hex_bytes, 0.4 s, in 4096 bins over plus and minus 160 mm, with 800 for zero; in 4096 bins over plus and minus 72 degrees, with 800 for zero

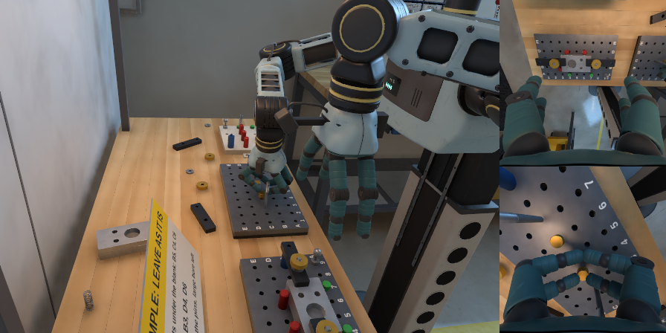R 81 483 725, 6 99 12, 90 0 -44, 0, tips 19 -6 109, 19 7 109, -19 12 109, -19 -12 109. L 133 266 396, 0 100 0, -18 0 98, 112, tips 19 66 131, 19 -66 131, -19 -66 131, -19 66 131. Base. Camera 516, 4 50 87, 100 -9 0

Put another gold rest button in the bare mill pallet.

7FA80484D800800800FFF800800800800800800800800800800800800800800800800800800000800800800800800800800800800800800800800800800
